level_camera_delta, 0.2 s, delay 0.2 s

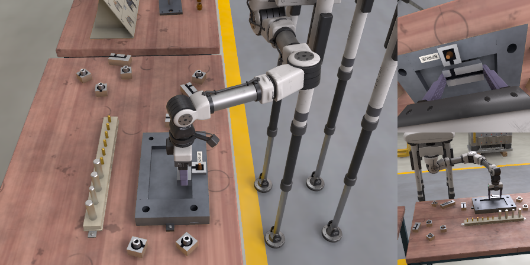R -51 977 852, 0 100 0, 3 0 -100, 82. Base. Camera 1895, -1 70 72, 100 1 0

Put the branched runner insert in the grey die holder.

R501508501500500500490
